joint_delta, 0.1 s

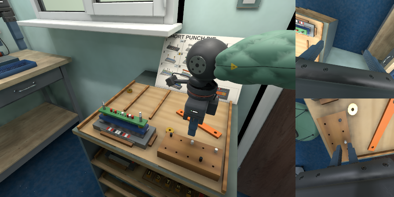R joints 126 45 -119 120 -70 76 -19, 644 -170 107, 0 0 -100, 100 -9 0, 17. L joints -8 128 26 114 130 -87 34, 589 403 325, 0 0 -100, 0 100 0, 110. Torso joints 473. Base. Camera 309 -171 431, 76 32 -56, 37 -93 -3

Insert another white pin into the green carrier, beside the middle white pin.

R487504488506479487503500 L500500500500500499500500 B500500500
